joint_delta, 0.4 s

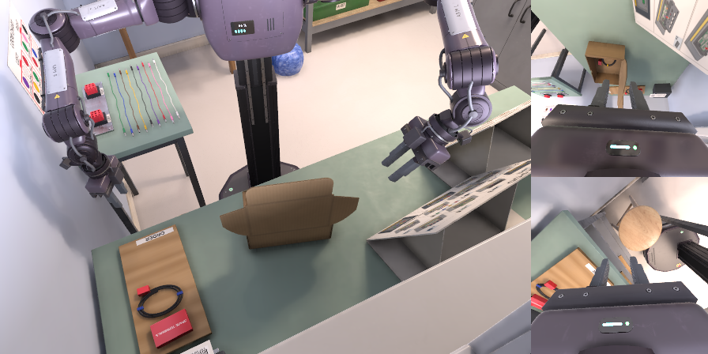R joints 83 78 -100 91 -72 2 25, 432 -451 952, 1 7 -100, -98 20 0, 38. L joints 109 47 -120 68 -61 51 31, 590 258 1108, 0 -59 -81, 100 1 -1, 36. Torso joints 829. Base. Camera 1094 -66 1764, -63 4 -78, 13 99 -6

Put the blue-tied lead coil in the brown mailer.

R500500500501499499501501 L500500499499500502498500 B500500516
